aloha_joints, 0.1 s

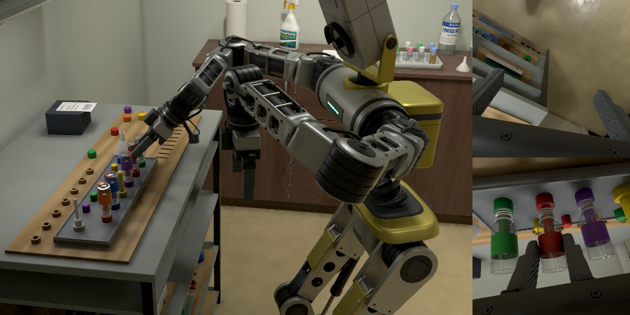R joints 96 43 -101 106 -132 71 -100, 573 -187 972, 69 -10 -71, 13 99 -1, 30. L joints 110 50 -86 116 110 -101 69, 362 179 1061, 0 0 -100, 0 100 0, 110. Torso joints 381. Base. Camera 556 1155 1607, -16 -88 -45, -98 18 1
[1.917, 0.864, -1.500, 2.032, 1.926, -1.764, 1.211, 1.00, 1.681, 0.753, -1.756, 1.858, -2.295, 1.244, -1.738, 0.27, 0.381, 0.000, 0.000, 0.000]

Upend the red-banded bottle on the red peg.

[1.917, 0.864, -1.500, 2.032, 1.926, -1.764, 1.211, 1.00, 1.667, 0.751, -1.762, 1.856, -2.312, 1.236, -1.726, 0.23, 0.381, 0.000, 0.000, 0.000]
